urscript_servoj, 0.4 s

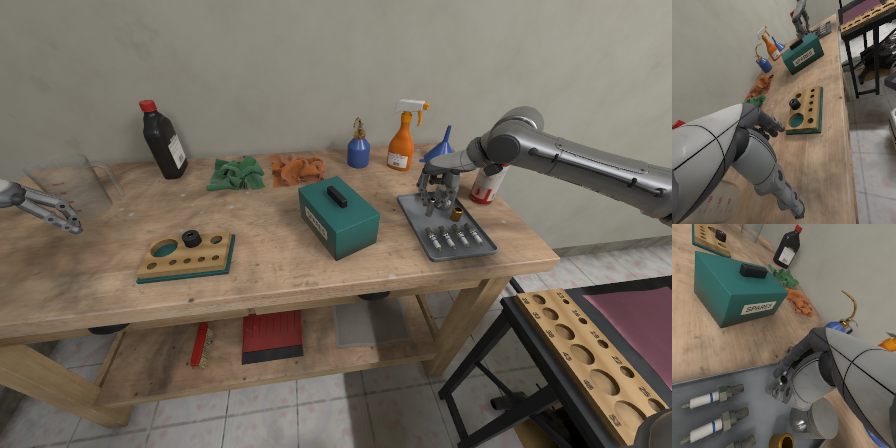R joints 52 76 -46 110 89 -56 -2, 646 -328 229, 0 0 -100, 70 71 0, 9, tips 16 36 134, 26 62 136, 7 61 135, -11 45 62. L joints 23 93 -10 106 117 -69 -33, 539 473 303, 0 0 -100, -58 82 0, 104, tips 9 10 133, 25 -112 135, 6 -113 135, -11 -113 131. Torso joints 662. Base. Head -8 42. Camera 138 -11 646, 73 -10 -67, -14 -99 0
servoj([0.9022, 1.3263, -0.8037, 1.9115, 1.5591, -0.9848, -0.0376]) # right
rq_move(232) # right
set_thumb([0.016, 0.036, 0.134]) # right
set_index([0.026, 0.062, 0.136]) # right
set_middle([0.007, 0.061, 0.135]) # right
set_ring([-0.011, 0.045, 0.062]) # right
servoj([0.4073, 1.6178, -0.1678, 1.8568, 2.0422, -1.2049, -0.5846]) # left
rq_move(0) # left
set_thumb([0.009, 0.010, 0.133]) # left
set_index([0.025, -0.112, 0.135]) # left
set_middle([0.006, -0.113, 0.135]) # left
set_ring([-0.011, -0.113, 0.131]) # left
set_torso([0.662])
set_base([0.000, 0.000, 0.0000])
set_head([-0.1383, 0.7336])

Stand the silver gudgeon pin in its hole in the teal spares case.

servoj([1.0415, 1.3494, -0.7399, 1.9033, 1.6636, -1.1342, -0.0008]) # right
rq_move(255) # right
set_thumb([0.018, 0.055, 0.128]) # right
set_index([0.024, 0.051, 0.132]) # right
set_middle([0.006, 0.053, 0.131]) # right
set_ring([-0.011, 0.046, 0.060]) # right
set_base([0.000, 0.000, -0.0005])
